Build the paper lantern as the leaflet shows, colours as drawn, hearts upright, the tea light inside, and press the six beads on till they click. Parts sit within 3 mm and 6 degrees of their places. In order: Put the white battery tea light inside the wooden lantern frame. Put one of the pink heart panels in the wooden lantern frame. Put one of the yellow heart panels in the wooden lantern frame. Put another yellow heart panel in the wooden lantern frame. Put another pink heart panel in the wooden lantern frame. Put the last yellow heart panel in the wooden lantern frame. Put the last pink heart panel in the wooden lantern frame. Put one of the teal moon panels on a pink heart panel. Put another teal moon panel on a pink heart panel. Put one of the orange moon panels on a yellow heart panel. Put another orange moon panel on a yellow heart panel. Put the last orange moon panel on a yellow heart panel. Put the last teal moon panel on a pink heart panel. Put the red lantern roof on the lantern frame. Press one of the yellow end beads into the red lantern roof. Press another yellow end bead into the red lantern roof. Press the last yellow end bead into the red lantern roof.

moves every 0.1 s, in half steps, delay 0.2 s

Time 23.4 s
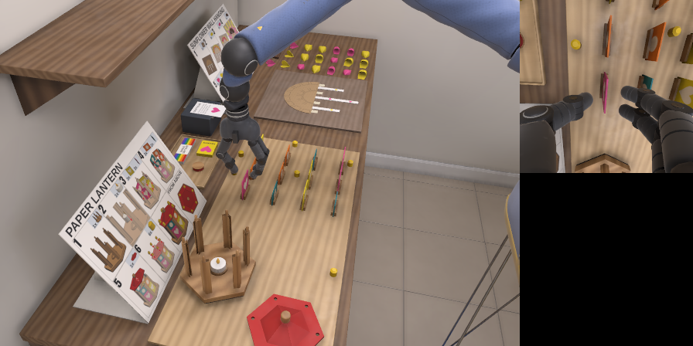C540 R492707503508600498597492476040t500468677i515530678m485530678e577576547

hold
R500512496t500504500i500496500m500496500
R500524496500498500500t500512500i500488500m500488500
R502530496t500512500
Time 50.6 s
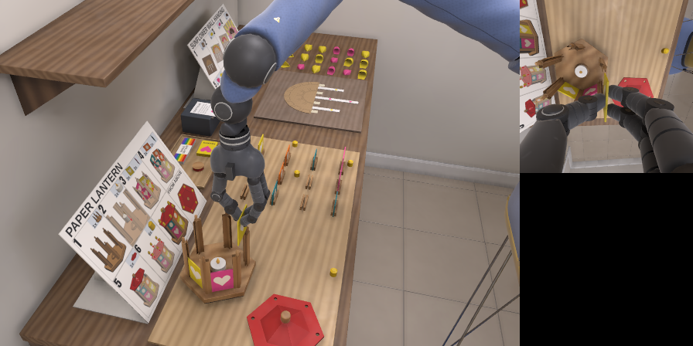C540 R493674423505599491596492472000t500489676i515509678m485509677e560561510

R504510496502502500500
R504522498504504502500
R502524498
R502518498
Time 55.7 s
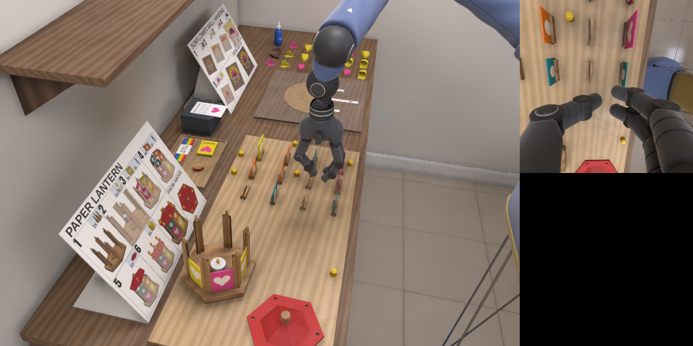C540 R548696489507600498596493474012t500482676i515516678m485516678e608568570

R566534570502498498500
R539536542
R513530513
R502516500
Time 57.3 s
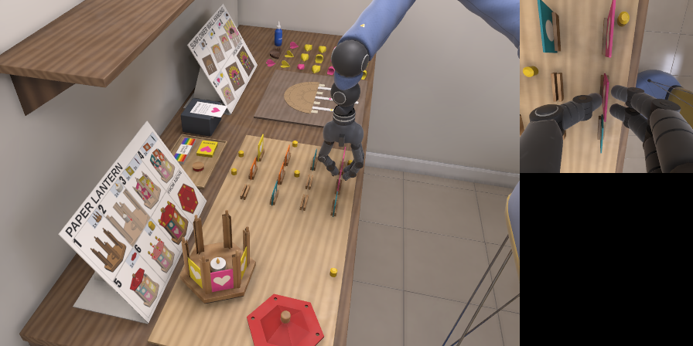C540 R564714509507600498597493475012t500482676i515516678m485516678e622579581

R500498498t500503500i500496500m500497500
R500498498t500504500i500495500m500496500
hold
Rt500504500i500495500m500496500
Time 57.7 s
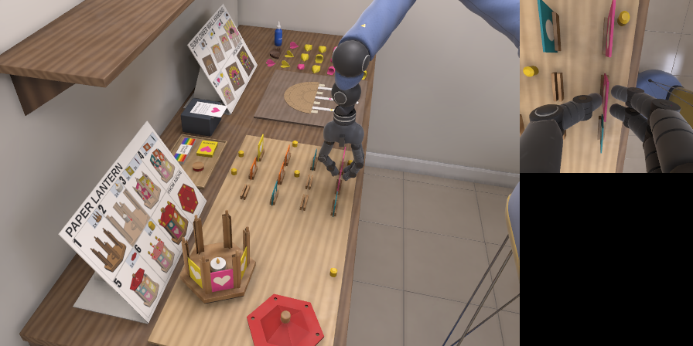C540 R564714509507600498597493475009t500483676i515515678m485515678e622579581

Rt500504500i500495500m500496500
Rt500504500i500495500m500496500
R502494498t500499500i500500499m500496500
R500474498t500503499i500497499m500499500
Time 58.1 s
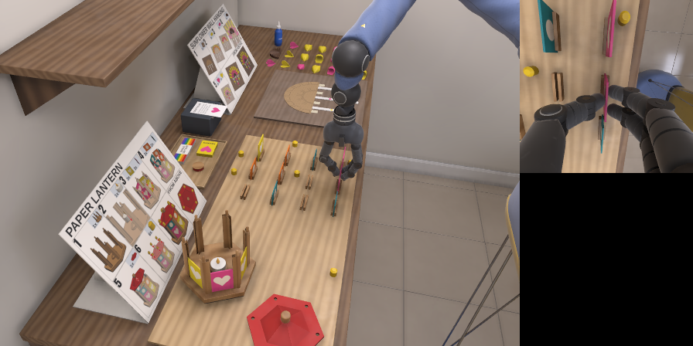C540 R564714509507600498597493475001t500487677i515510678m485511678e622579581

R494452492t500508496i500493497m500496498
R470436474t500514494i500490496m500493496
R443432453i500490496m500491496
R416438437498500500500i500490496e429460450
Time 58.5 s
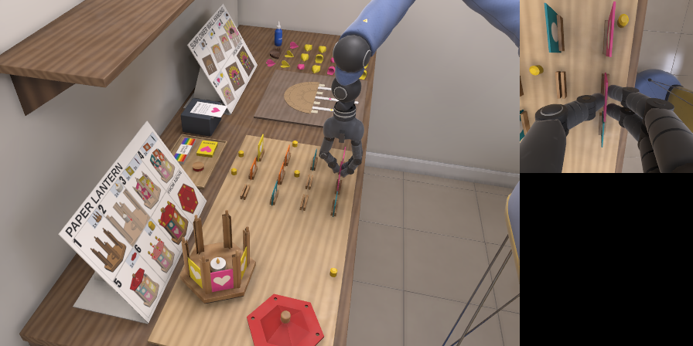C540 R562707508506600498597493475000t500488676i515509678m485510678e622575580

R404450428m500491496e416464441
R399456424498502500500e414472437
R399456424e418478437
R399454424498502502500e422480432
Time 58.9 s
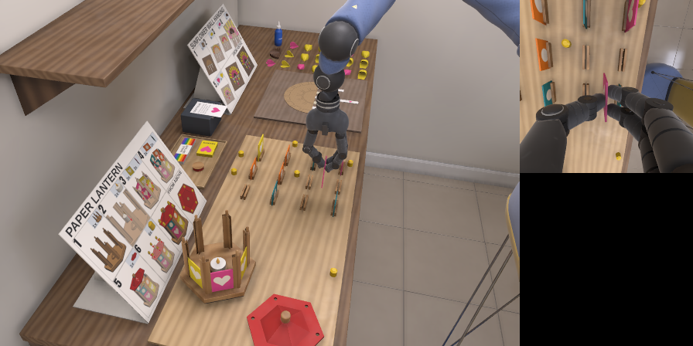C540 R544695494507600497596493475000t500489676i515509678m485510678e604566567

R401454424e426482432
R399454424498500502500e430484430
R399456424496500502500e431486424
R399456424e433486420
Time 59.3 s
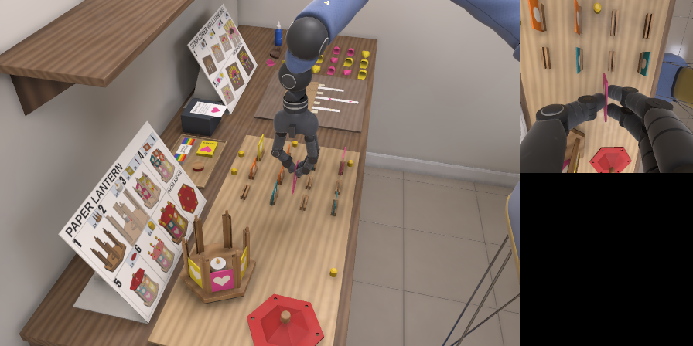C540 R522686477507600496596493474000t500489676i515509678m485510677e587561550

R399456424498502502500e435488416
R399456424e437492412
R399456424498502502500e438494407
R401456424e442494403
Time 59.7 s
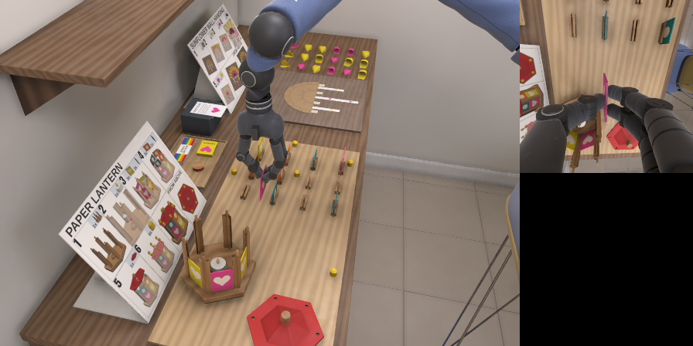C540 R499676461507600494596492473000t500489676i515509678m485510677e573557531

R401456424498502504500e444498397
R401462424e446504393
R408472429e450510393
R424500442498500502500e455524409
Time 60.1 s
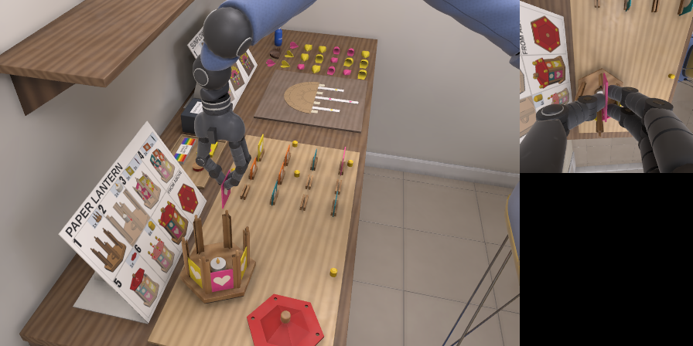C540 R477667444506600492596492472000t500489676i515509678m485510677e561556508

R445526457
R473540480
R494540492500502504500
R502524500
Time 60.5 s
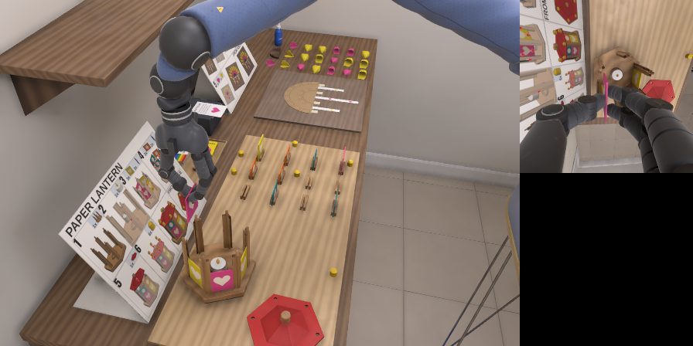C540 R462669433506599491596492472000t500489676i515509678m485510677e553561492

R504506500
hold
hold
R502510498500504500500
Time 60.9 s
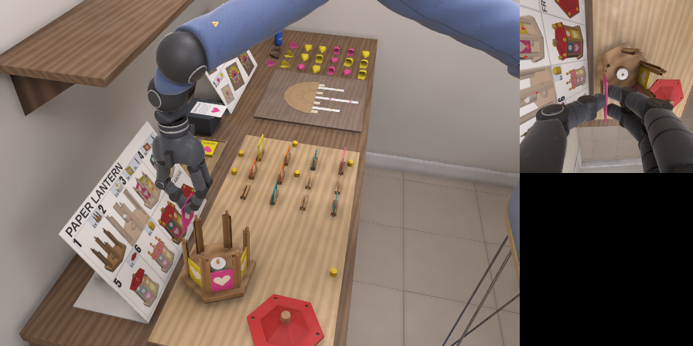C540 R462674433504600491596493471000t500489676i515509678m485510677e553563494

R502522498500508498500
R502524498
R502518498500502500500
R504510500
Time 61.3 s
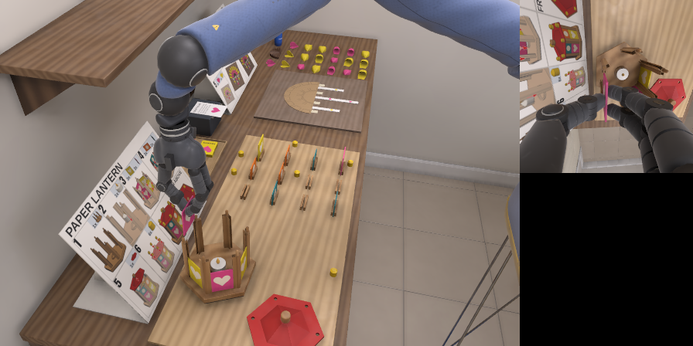C540 R462677433505599491594492468000t500489676i515509678m485510677e552566494

R504506502
R502506498502500500500
R500512494506500500500
R499526490508500498500
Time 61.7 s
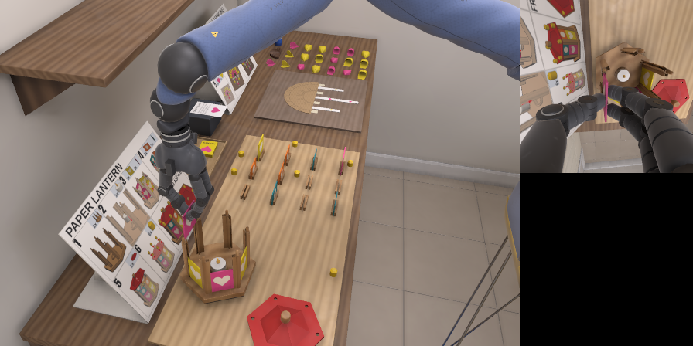C540 R462680433505599491594492468000t500489676i515509678m485510677e552567495

R499540490510500497500
R500558492508500498500
R500568494
R502572496
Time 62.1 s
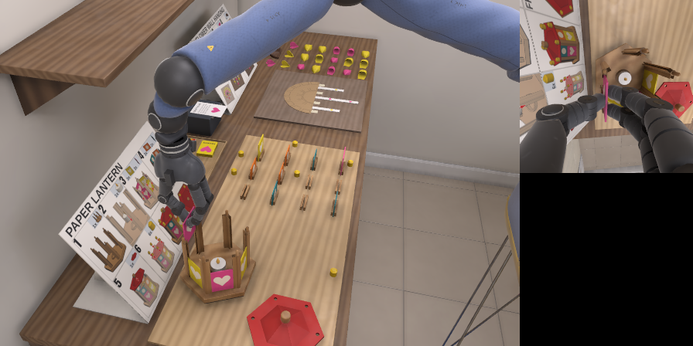C540 R462687432507600496594493468000t500489676i515509678m485510677e548572488

R502568498
R502556498e490538493
R502542498
R502524498
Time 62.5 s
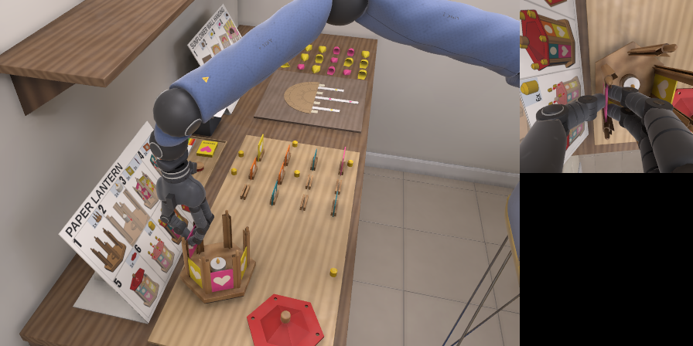C540 R461703432507600497594492467000t500489676i515509678m485510677e546581487

R502514498
hold
hold
Rt500509496i500492497m500493497
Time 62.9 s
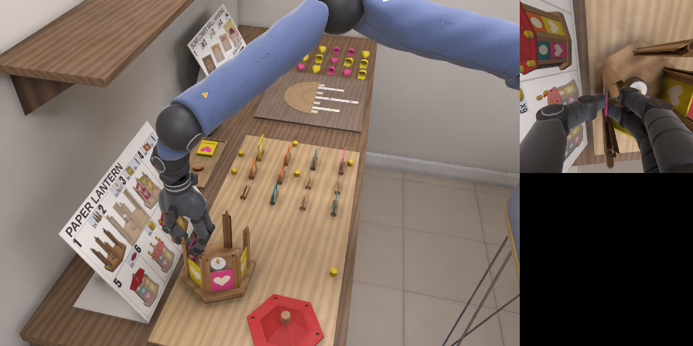C540 R461708432507600497594493467000t500489676i515509678m485510677e545583488

Rt500503499i500497499m500498499
Rt500499500i500501500m500501500
Rt500498500i500502500m500502500
Rt500497500i500503500m500503500
Rt500496500i500504500m500504500
Rt500495500i500506500m500504500
Rt500497500
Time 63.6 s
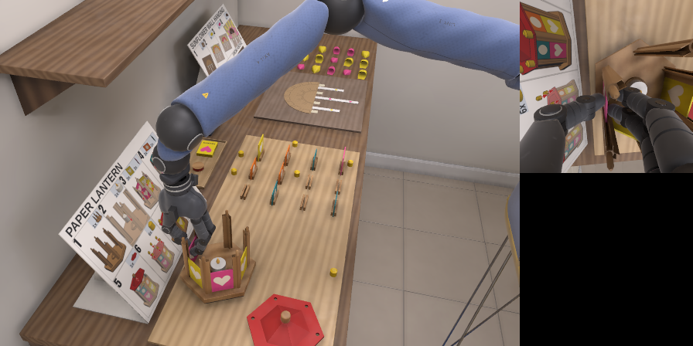C540 R461708432507600497594493467005t500485676i515512678m485513678e545584488

hold
Ri500501500
R502494498
R502474498
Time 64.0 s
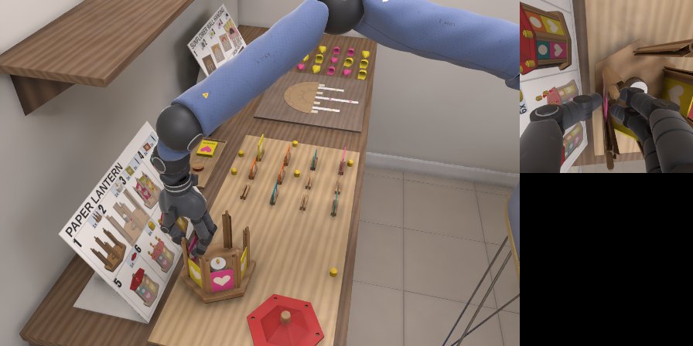C540 R461708432507600497594493467011t500482676i515517678m485516678e545584488

R502448498
R502412498
R502388498
R502382502
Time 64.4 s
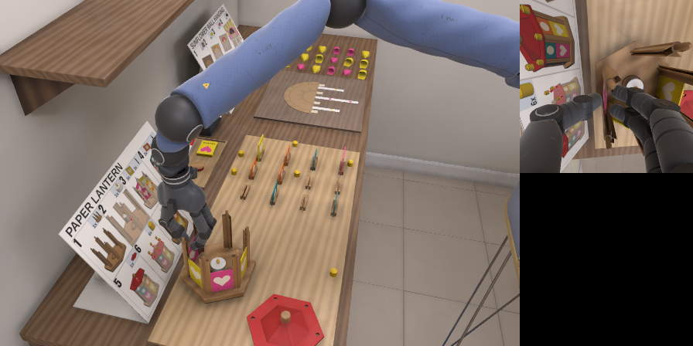C540 R461698432507600497594493467012t500482676i515517678m485516678e547577488

R507398510e516442491
R518436541
R531472576
R542504606500498498500
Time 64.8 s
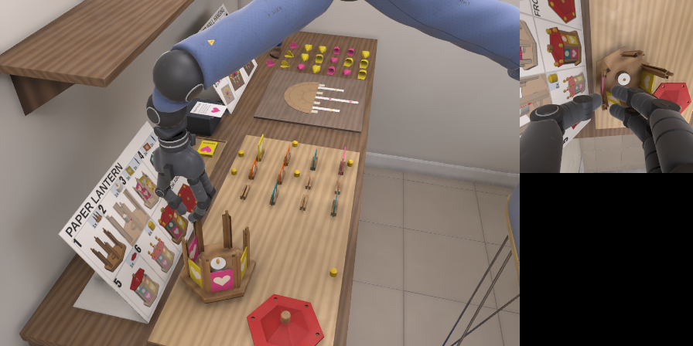C540 R463677436506600497594493467012t500482676i515517678m485516678e552564491

R547520617
R547524617500498498500e537504590
R549526619502498500500
R549526617502498500500
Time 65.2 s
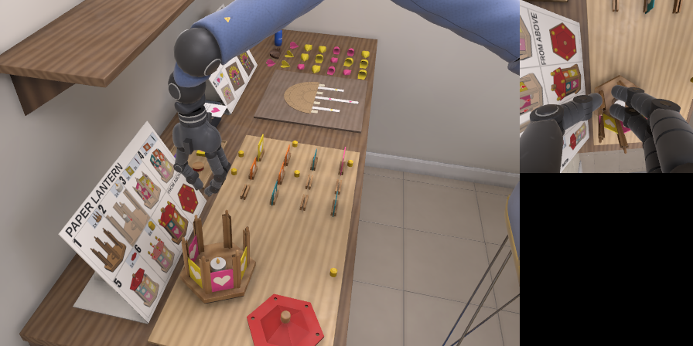C540 R472681461507600497595493469012t500482676i515517678m485516678e560563513

R547526617500498500500
R547526621500498498500e547512579
R547526619500498498500e546510571
R547526615500498500500e548512569
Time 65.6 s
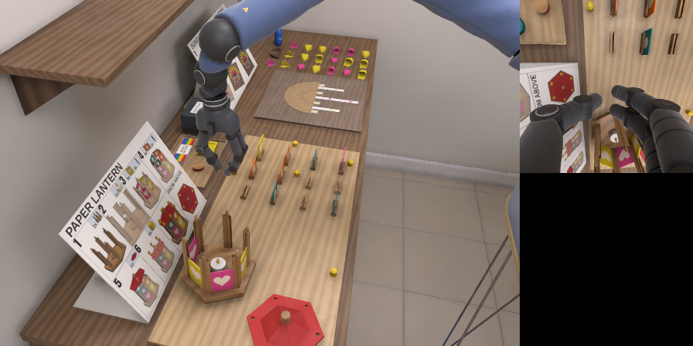C540 R482687488507600497595493470012t500482676i515517678m485516678e571564533

R549528619502498500500
R549526619502498500500
R547526617500496500500e550534567
R547526617e552544569
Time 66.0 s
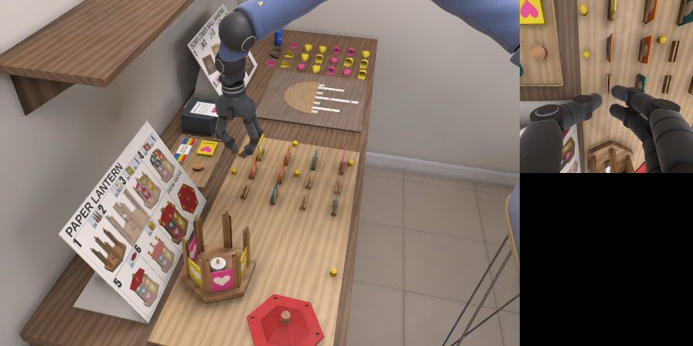C540 R492694514507600498596493472012t500482676i515517678m485516678e583566549

R547526617
R543526610502498500500
R538528594
R525532559
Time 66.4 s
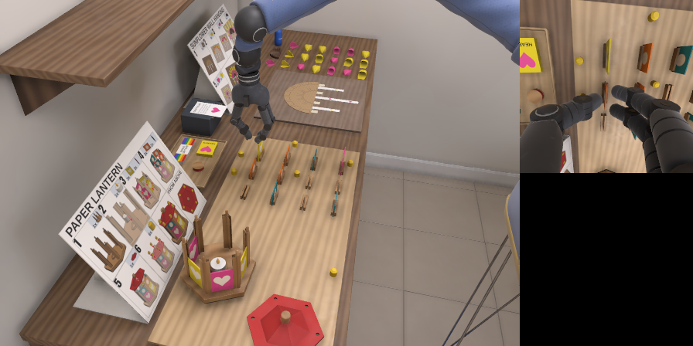C540 R501700540507600497596492474012t500482676i515517678m485516678e596573563

R512532525e501534512
R502520504e494528504
hold
R502496498
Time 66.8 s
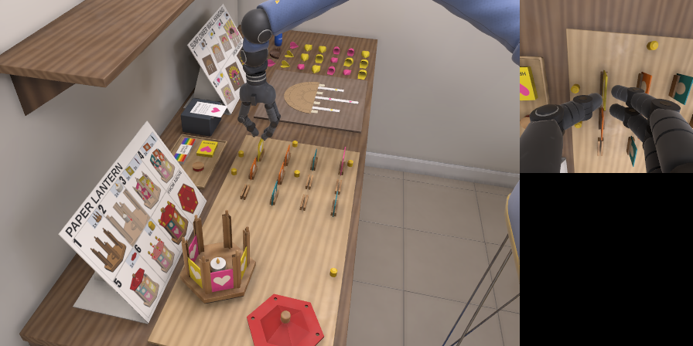C540 R504707549507600498596492474012t500482676i515517678m485516678e598578567

hold
hold
hold
R502510498
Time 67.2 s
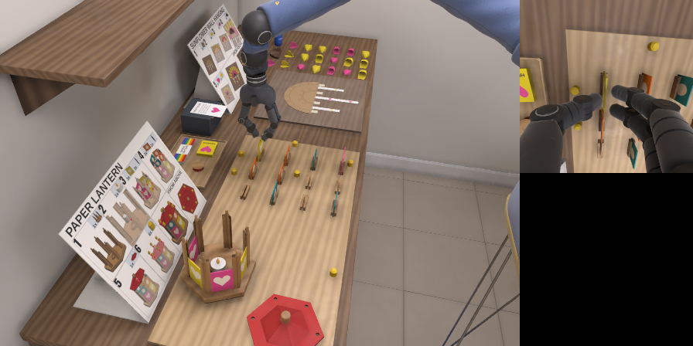C540 R505707549507600498596493474012t500482676i515517678m485516678e599578567

R504524496
R504530496
R504526498
R502512498
